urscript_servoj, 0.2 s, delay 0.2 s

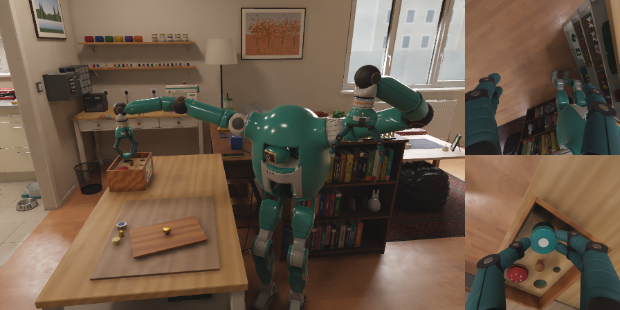R joints 47 110 -56 41 -54 85 -26, 288 -795 128, 0 0 -100, -91 42 0, 37, tips 0 -27 145, 12 27 146, -12 28 146. L joints 131 90 -71 99 -62 115 -45, 425 324 335, 0 0 -100, 0 -100 0, 126, tips 0 75 145, 12 -74 147, -12 -74 147. Torso joints 414. Base. Camera 1418 350 662, -85 -40 -34, -42 91 -1
servoj([0.8247, 1.9214, -0.9820, 0.7077, -0.9416, 1.4835, -0.4551]) # right
rq_move(179) # right
set_thumb([0.000, -0.027, 0.145]) # right
set_index([0.012, 0.027, 0.146]) # right
set_middle([-0.012, 0.028, 0.146]) # right
servoj([2.2811, 1.5736, -1.2410, 1.7345, -1.0908, 2.0006, -0.7823]) # left
rq_move(0) # left
set_thumb([0.000, 0.075, 0.145]) # left
set_index([0.012, -0.074, 0.147]) # left
set_middle([-0.012, -0.074, 0.147]) # left
set_torso([0.414])
set_base([0.000, 0.000, 0.0000])

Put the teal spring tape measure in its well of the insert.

servoj([0.7818, 1.9052, -1.0117, 0.7408, -0.8973, 1.4117, -0.4577]) # right
rq_move(209) # right
set_thumb([0.000, -0.017, 0.143]) # right
set_index([0.012, 0.018, 0.144]) # right
set_middle([-0.012, 0.020, 0.145]) # right
set_base([0.000, 0.000, -0.0001])
